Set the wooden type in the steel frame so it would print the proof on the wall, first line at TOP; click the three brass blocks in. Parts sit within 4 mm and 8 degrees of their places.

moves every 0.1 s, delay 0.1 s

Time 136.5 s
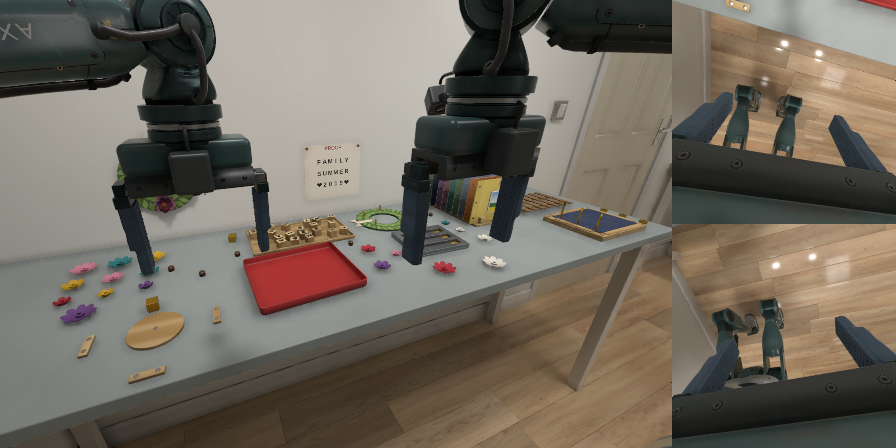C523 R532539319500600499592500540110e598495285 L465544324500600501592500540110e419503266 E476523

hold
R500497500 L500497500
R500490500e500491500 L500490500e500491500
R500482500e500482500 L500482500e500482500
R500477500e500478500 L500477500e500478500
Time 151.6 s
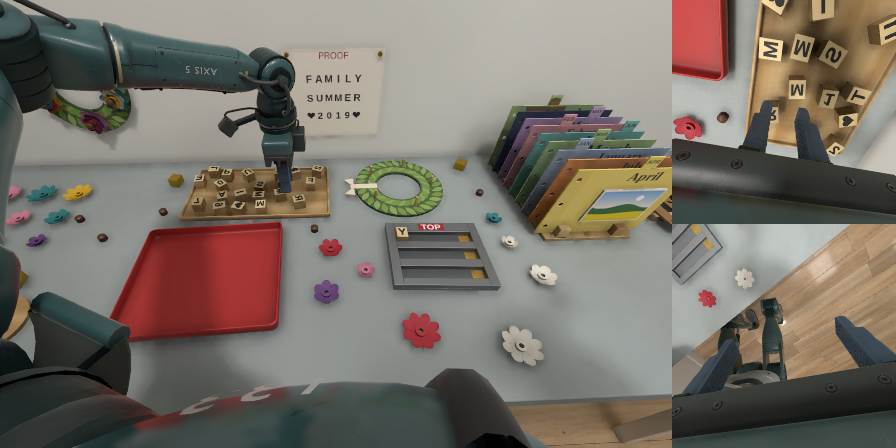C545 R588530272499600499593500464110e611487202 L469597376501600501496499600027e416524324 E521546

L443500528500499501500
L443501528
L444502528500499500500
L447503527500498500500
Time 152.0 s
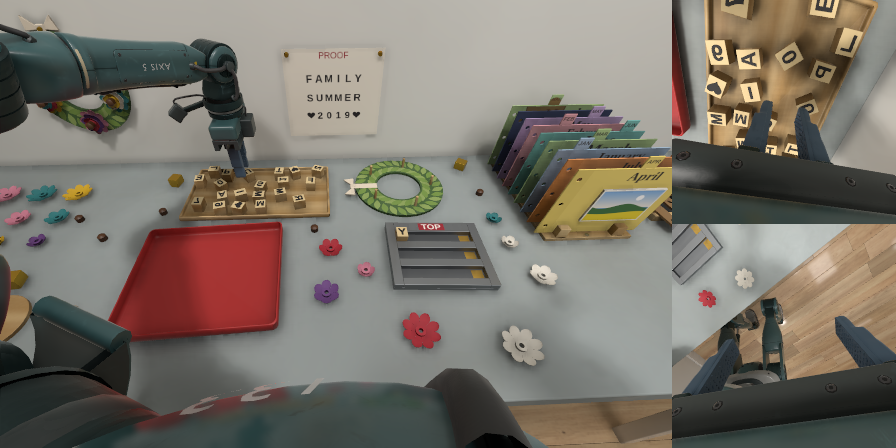C545 R588530272499600499593500464110e610487202 L443597389501600501494499600027e410528322 E521546

L454505523
L469505516
L485503508
L495501503
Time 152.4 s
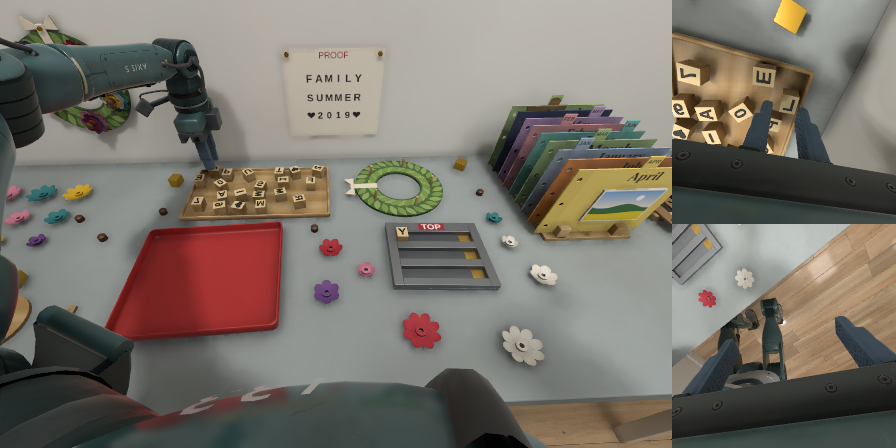C546 R588530272499600499593500464110e610487202 L429599396501600501493499600027e412532323 E521546

hold
hold
L501507501500499501500
L501513502
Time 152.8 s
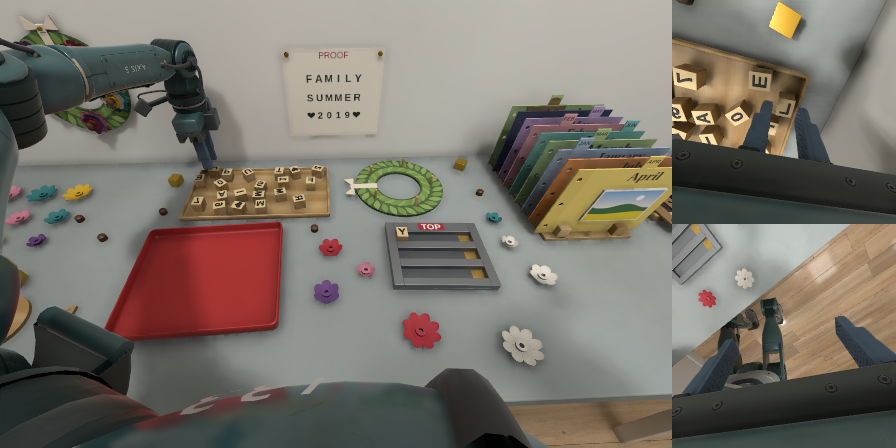C545 R588530272499600499593500464110e610487202 L428601397500600501493499600027e413533324 E521546

L501514501
L501511500
L501507500
L500504501501500500486
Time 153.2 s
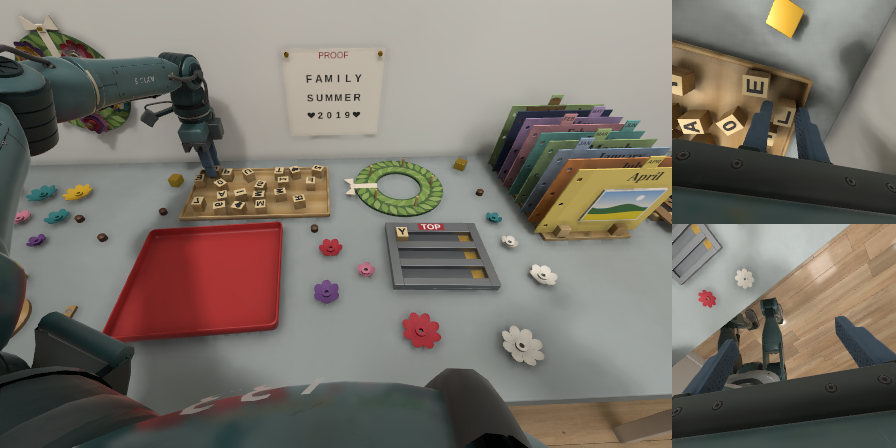C545 R588530272499600499593500464110e610487202 L429606397500600501493499600027e414535324 E521546

hold
hold
hold
hold
L500500500500500500493
L500500500500500500504
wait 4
L500494500
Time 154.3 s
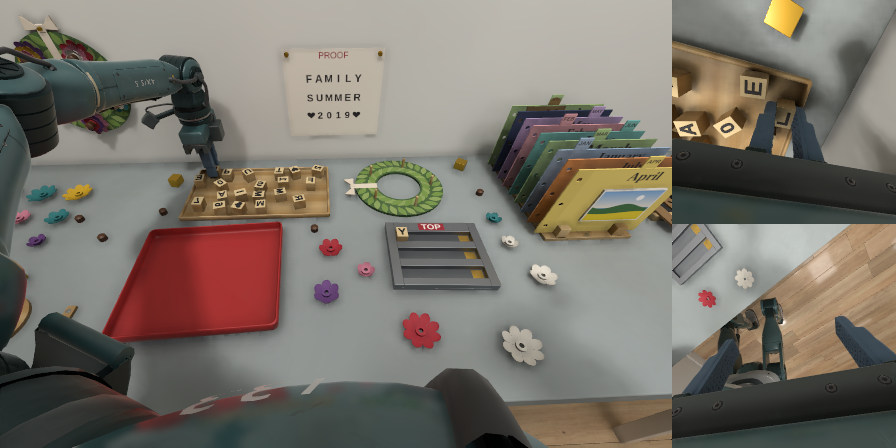C545 R588530272499600499593500464110e610487202 L429606397500600502493498600019e413535324 E521546

L501487499e500491501
L503480499
L507476497500503500500
L519483491499508500500
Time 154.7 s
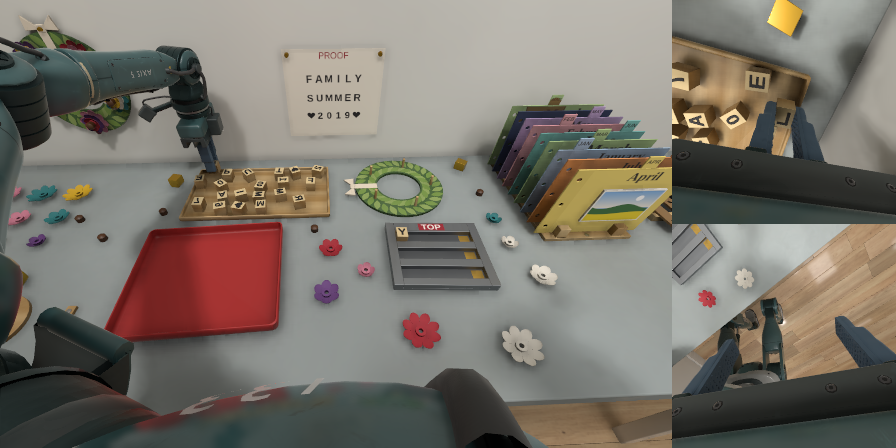C545 R588531272499600499593500464110e610487202 L430599397500600502493498600019e412530323 E521546

L534493485499514500500
L547498479500520500500
L555499475500523499500
L558500474500524499500e509492503
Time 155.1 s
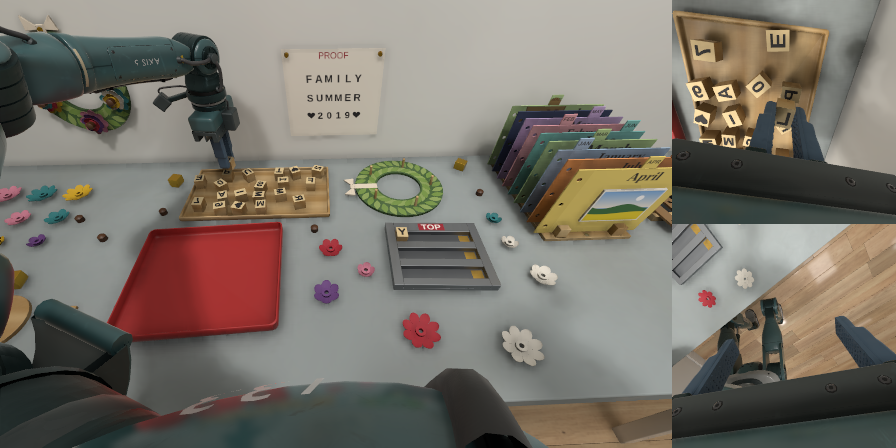C545 R588531272499600499593500464110e610487202 L446596389500600501518499598019e412527322 E521546

L559500474500524500500e516491506
L558500474499524500500e521492508
L558499474499524500500
L558500474500525499500
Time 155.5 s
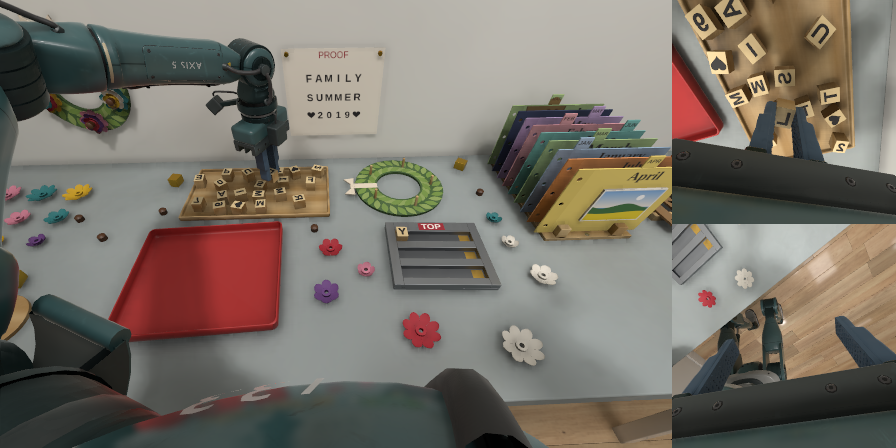C545 R588530272499600499593500464110e610487202 L472596377500600501553499585019e421524326 E521546

L558501474500525499500
L558500474500524500500
L558500474500524500500
L559500474500524500500e543498506
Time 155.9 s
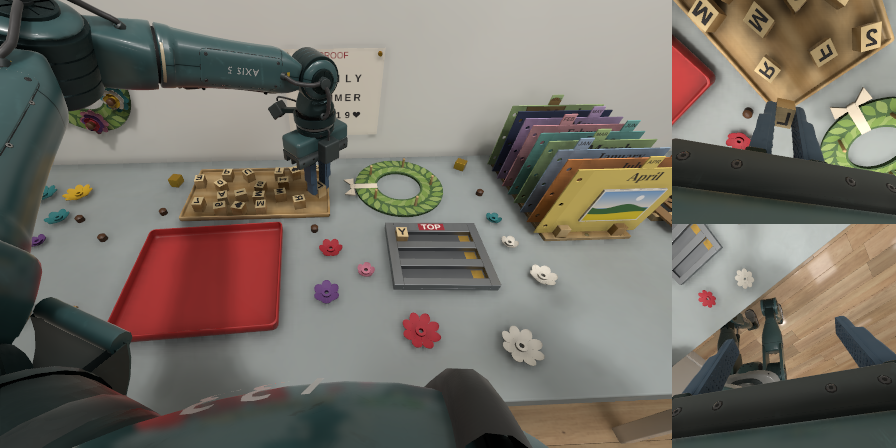C545 R588530272500600499593500464110e610487202 L499596365500600501581499559019e436524330 E521546

L558499474500524499500e543497503
L558500474500524499500
L558501475500524500500
L554502477500522500500
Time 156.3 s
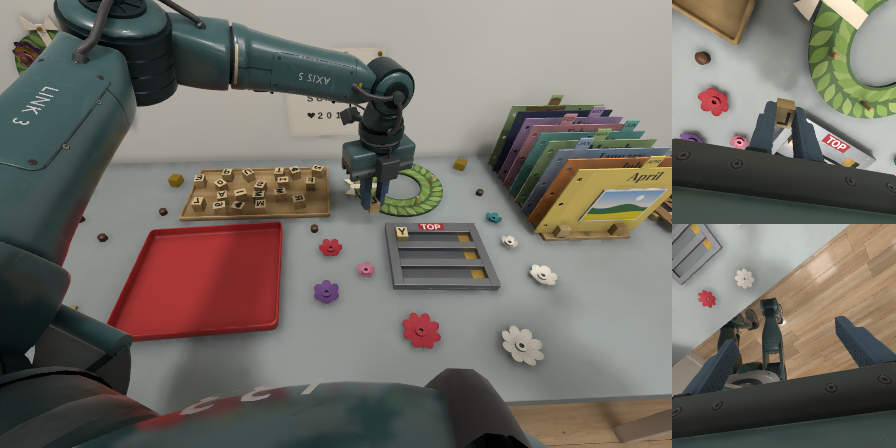C545 R588530272500600499593500464110e610487202 L525596353501600501597499525019e457524330 E521546

L547503479500519499500
L531503486500513499500
L516502493500507499500
L506501497500503500500
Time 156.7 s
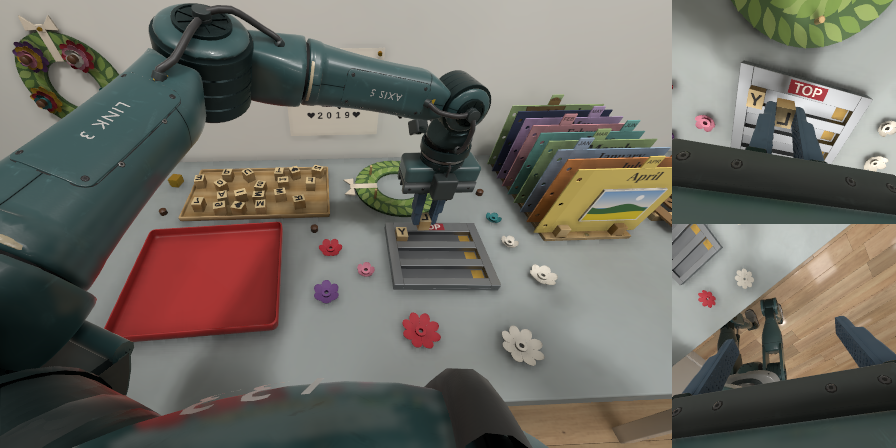C545 R588530272499600499593500464110e610487202 L542597345501600501600499500019e469527328 E521546

hold
hold
hold
hold
L499509501
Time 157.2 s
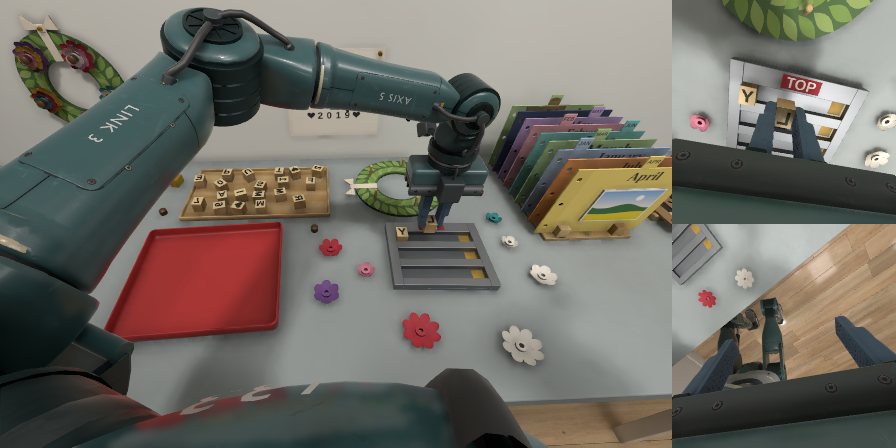C545 R588530272499600499593500464110e610487202 L543598344501600501600499499019e470527328 E521546

L499516501
L496516501501500499500
L494511500
L494508500
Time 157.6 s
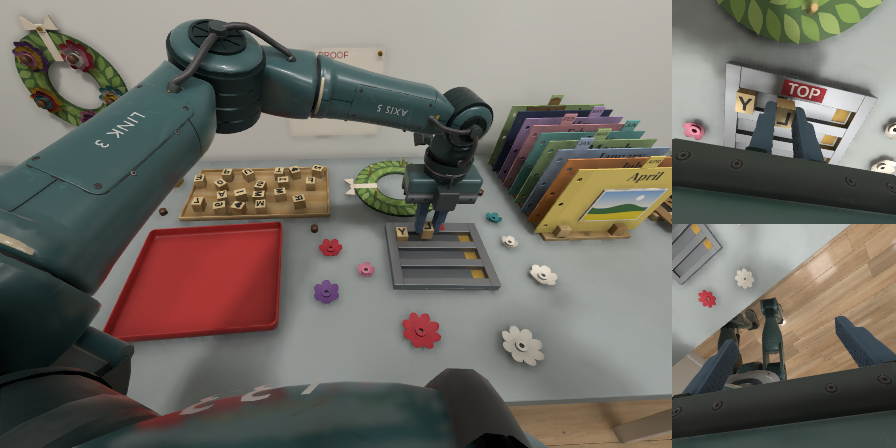C545 R588530272499600499593500464110e610487202 L542603345502600502600498499019e469530329 E521546

L494508500
L497505500
hold
hold
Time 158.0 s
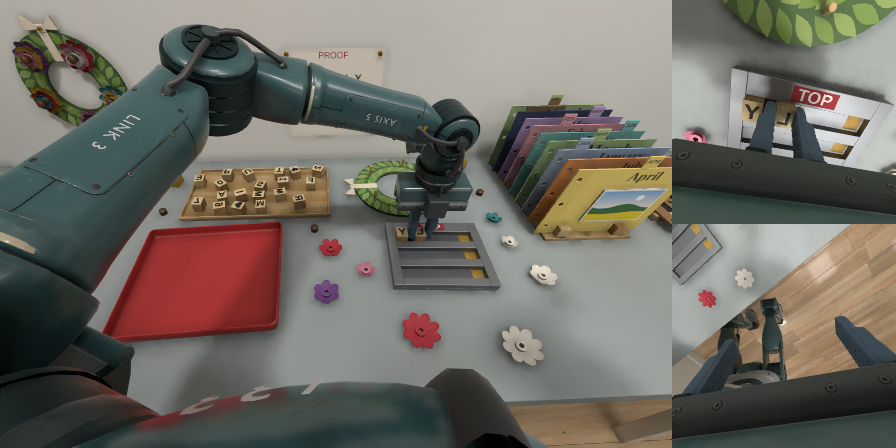C545 R588530272499600499593500464110e610487202 L540606345502600502600498499019e468531329 E521546

L500500500500500500510
L500500500500500500506
hold
hold
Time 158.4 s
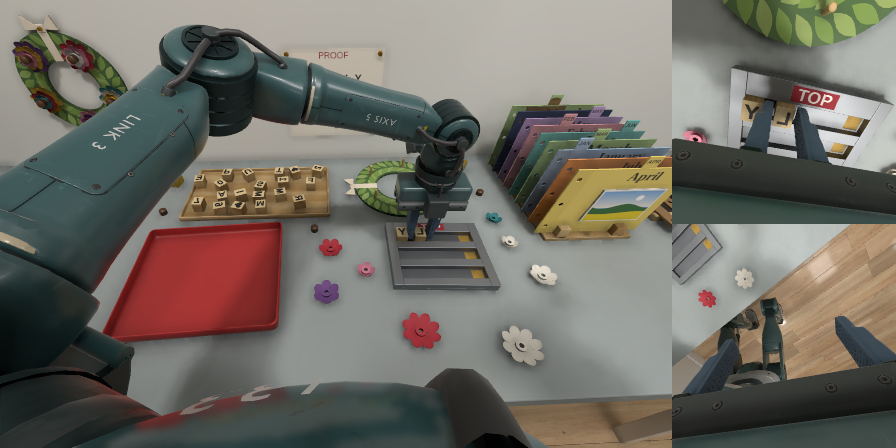C545 R588530272499600499593500464110e610487202 L540606345502600502600498499025e468531329 E521546

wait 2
L500495500
L500489500
L500486500
L500485500
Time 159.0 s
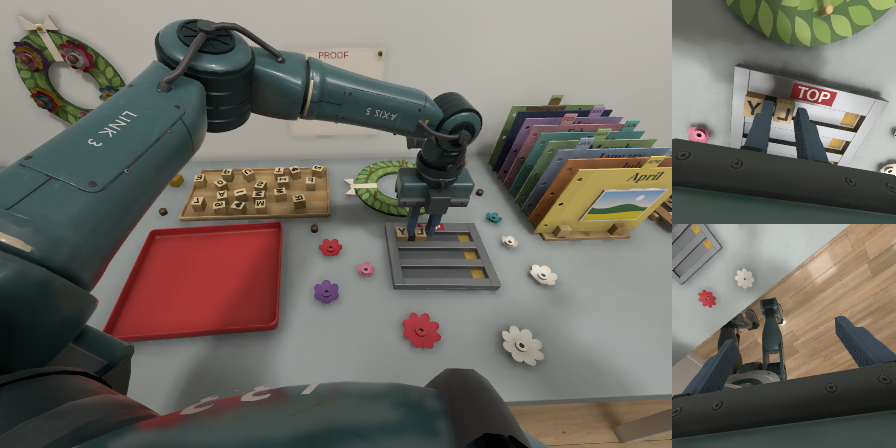C545 R588530272499600499593500464110e610487202 L540602345502600502600498499025e467529329 E521546

L496489502500499500500e497492500
L489493504499498500500e491492501
L473495509499497500500
L458495514500495500503
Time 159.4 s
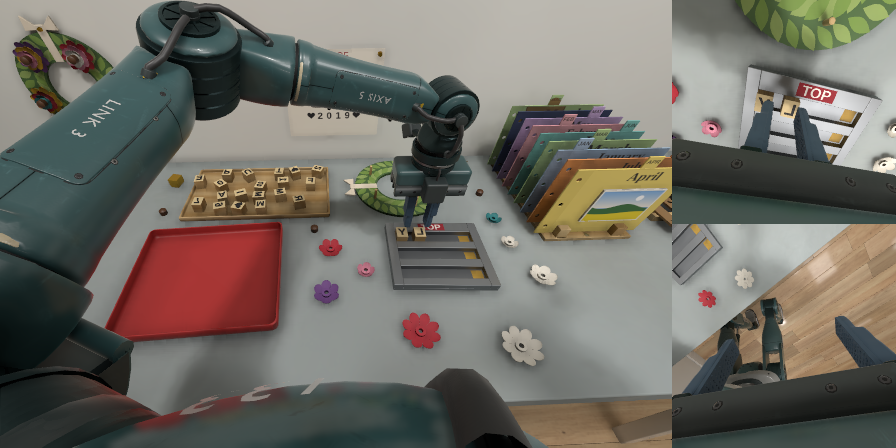C545 R588531272499600499593500464110e610487202 L534598347502600501600498502025e461525330 E521546

L448497517500493501500
L443499518500492501500
L442501518500492500500
L442500519500493500500e453498494
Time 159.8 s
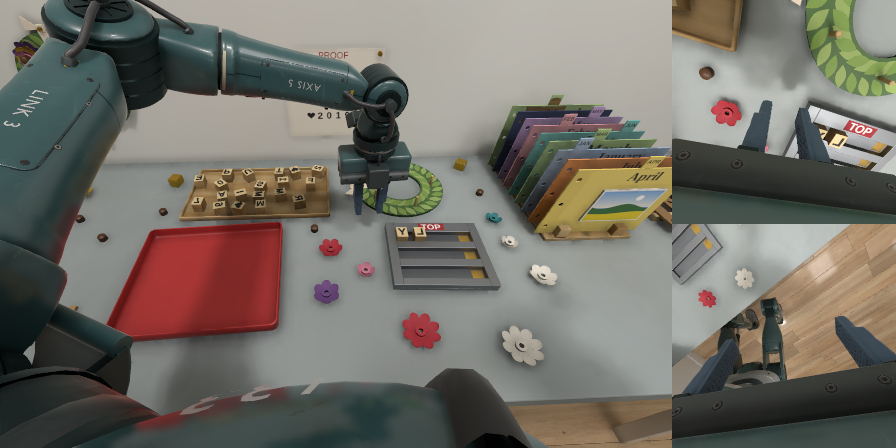C545 R588531272499600499593500464110e610487202 L510597355501600502599498513028e439524330 E521546

L442500519499493501500e456498491
L443500518499492501503e458501489
L442500519500492501500e459503487
L442500519500493500500e462505486
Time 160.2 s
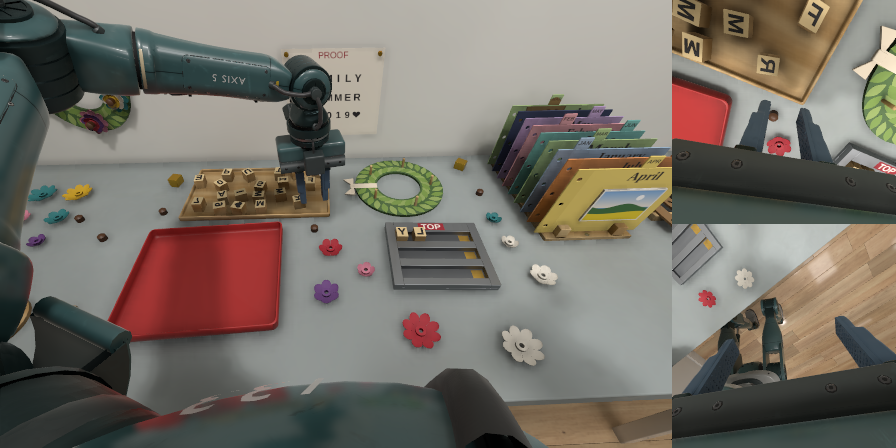C545 R588530272499600499593500464110e610487202 L484597364501600501597499525031e420524325 E521546

L442501519500493500500e467505486
L443501519500492501500e470506485
L446503518500492501500e476506487
L453506515500494500500
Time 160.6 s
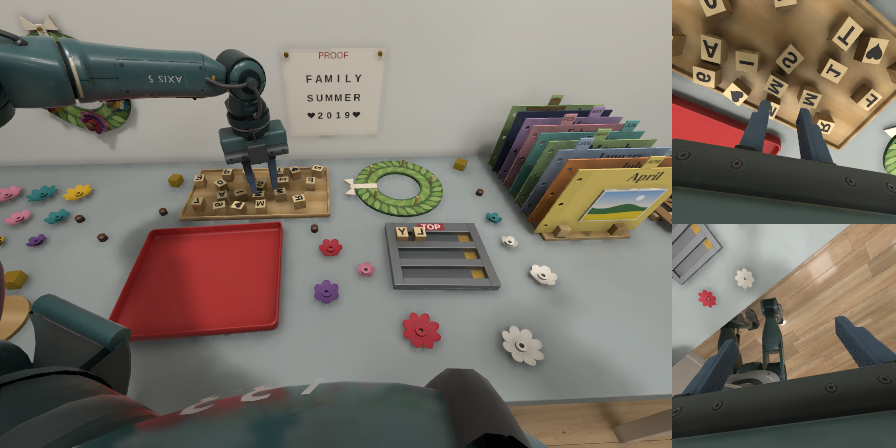C545 R588530272499600499593500464110e611487202 L458598372500600501593499536031e406527319 E521546

L469506510500496500500
L484504505
L494502502500499501500
hold
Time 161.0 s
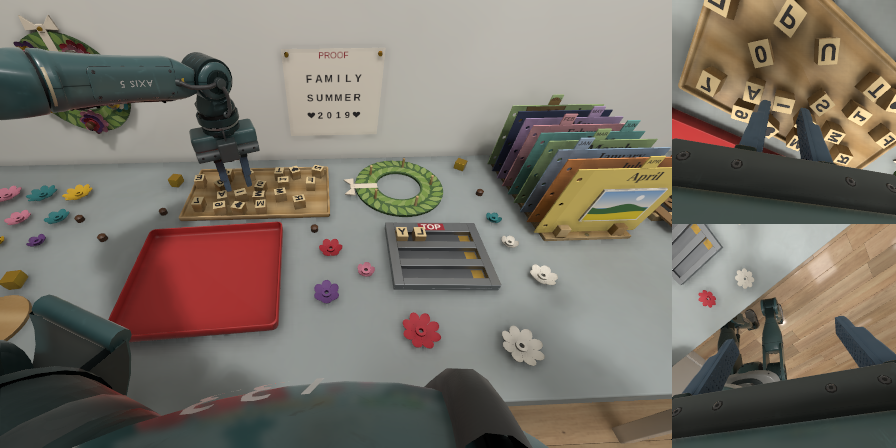C545 R588530272499600499593500464110e610487202 L449600375500600501592499539031e403529317 E521546

hold
L500506502
L500513503500501500500
L500514502
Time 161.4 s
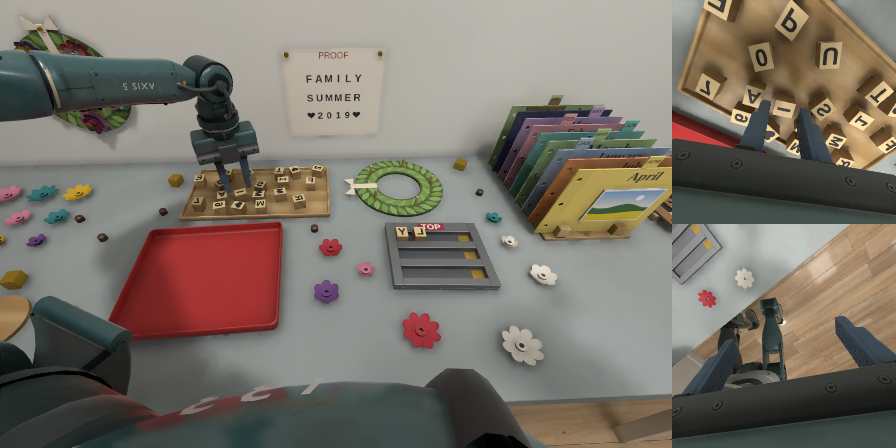C545 R588530272499600499593500464110e610487202 L449602376500600501592500539031e403530318 E521546

L500511500
L500506500
L500504500500500500486
hold
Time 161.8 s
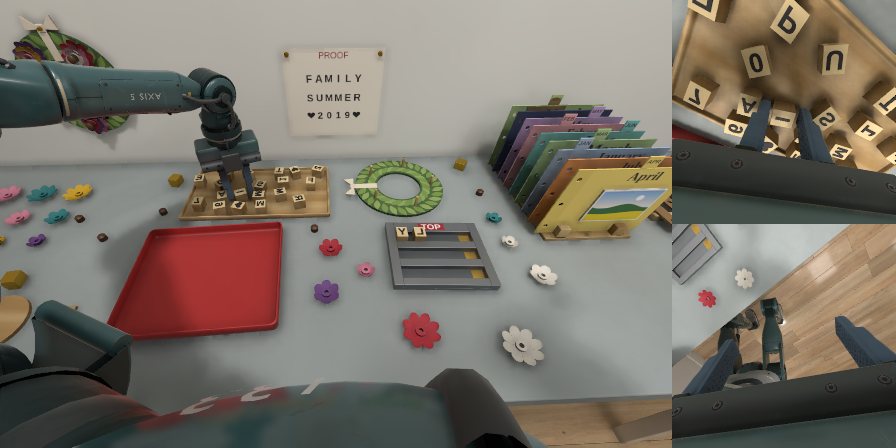C545 R588530272499600499593500464110e610487202 L449606376500600501592500539027e404531318 E521546

hold
hold
hold
L500500500500500500493
L500500500500500500504
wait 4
L500494500
L500487500
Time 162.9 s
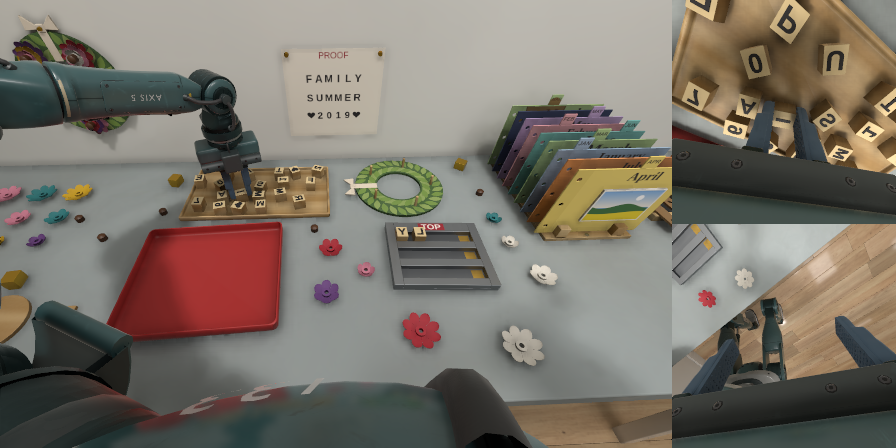C545 R588530272499600499593500464110e610487202 L449606376500600501592500539023e404531318 E521546

L502479499500499500500
L506475498500498500500
L519483494500494500500
L534493490500489500500e515489508
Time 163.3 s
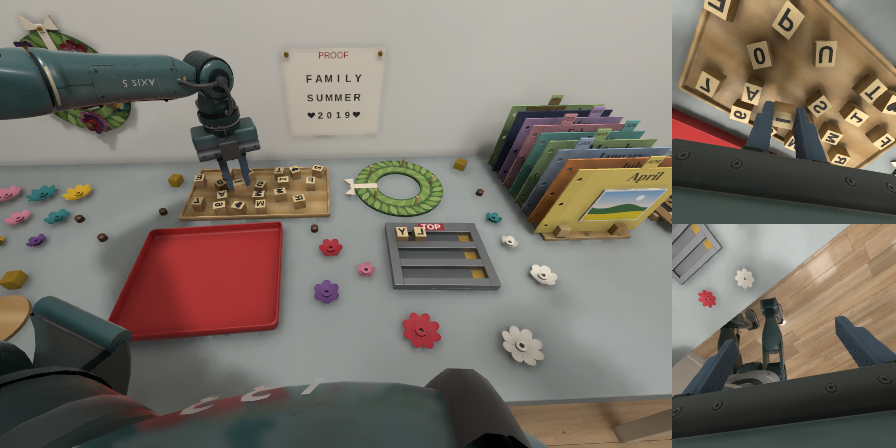C545 R588530272499600499593500464110e610487202 L451597375500600501591499541023e404528318 E521546

L547498486500484500500
L554499483500481500500
L556501482500481500500
L557500482500481499500
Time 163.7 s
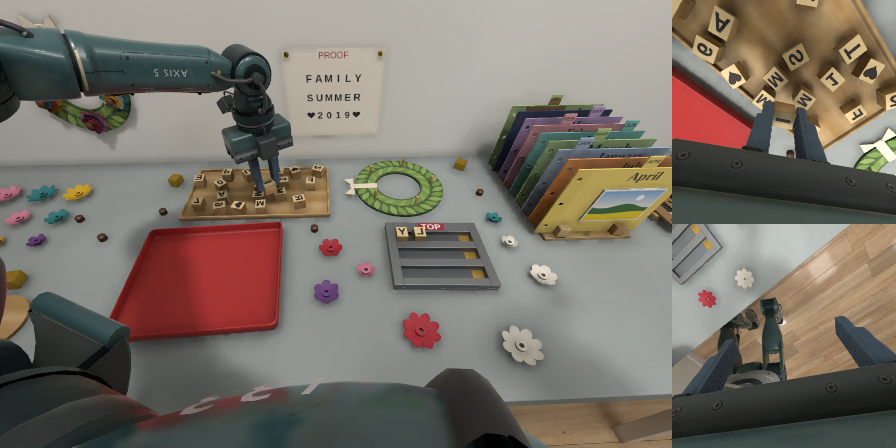C545 R588530272499600499593500464110e610487202 L472596369500600501578500563023e416524324 E521546

L557500482500481499500
L557500482500480500500e543493512
L557500483500480500500e547492510
L557499483500481499500
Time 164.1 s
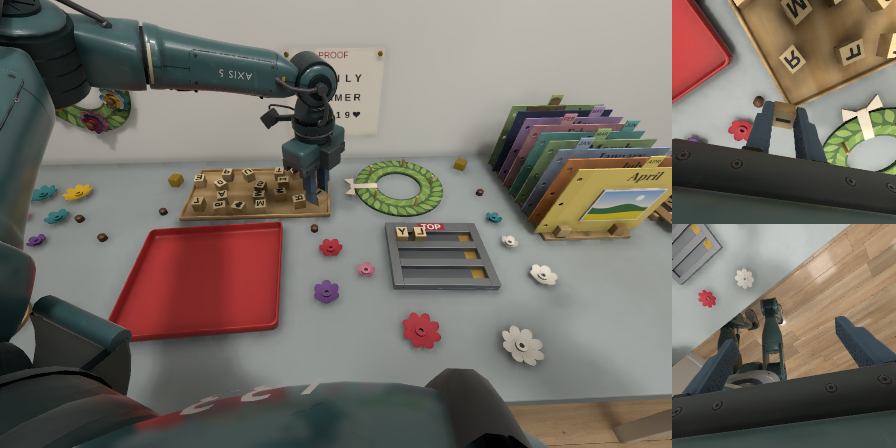C545 R588530272500600499593500464110e610486202 L498596360500600501556499583023e435521329 E521546

L557500482500481499500
L557500482500480500500
L557500483500480500500
L557500483501481499500
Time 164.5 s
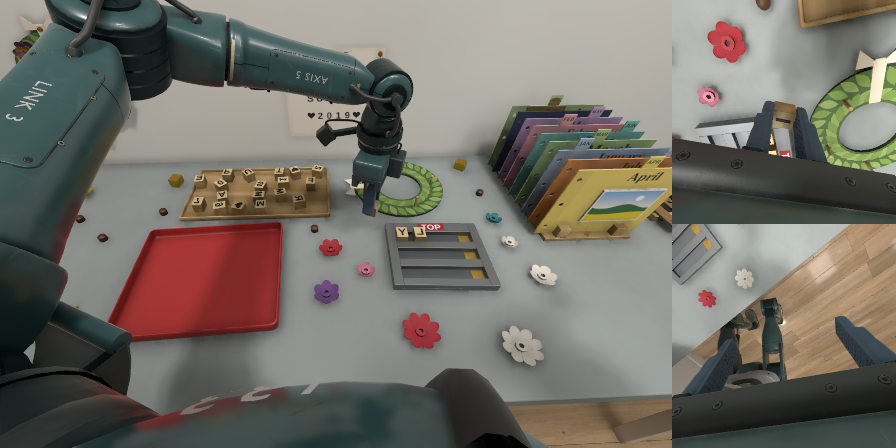C545 R588531272500600499593500464110e610487202 L524596352500600500529500596023e457522330 E521546

L552502484501482499500e548502491
L546504485500484499500
L531504491500490500500
L516503495500495500500
